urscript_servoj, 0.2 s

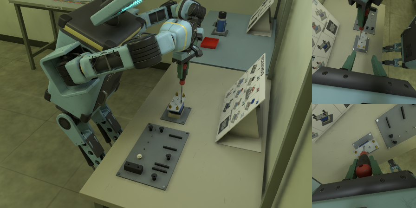R joints 137 7 -98 94 114 -83 103, 415 41 229, -1 1 -100, -32 -95 -1, 33. L joints 116 72 -76 123 126 -71 -39, 388 205 262, 0 -66 -75, -100 0 1, 46. Torso joints 438. Base. Camera 694 -1068 856, -28 77 -57, 94 35 1
servoj([2.3988, 0.1247, -1.7076, 1.6474, 1.9978, -1.4543, 1.7930]) # right
rq_move(179) # right
servoj([2.0257, 1.2574, -1.3180, 2.1433, 2.2019, -1.2387, -0.6791]) # left
rq_move(147) # left
set_torso([0.438])
set_base([0.000, 0.000, 0.0000])

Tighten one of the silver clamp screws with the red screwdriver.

servoj([2.4381, 0.1155, -1.7776, 1.6473, 2.0438, -1.3826, 2.2963]) # right
rq_move(254) # right
servoj([2.0212, 1.2566, -1.3210, 2.1407, 2.2002, -1.2368, -0.6833]) # left
set_torso([0.439])
set_base([0.000, 0.000, -0.0002])
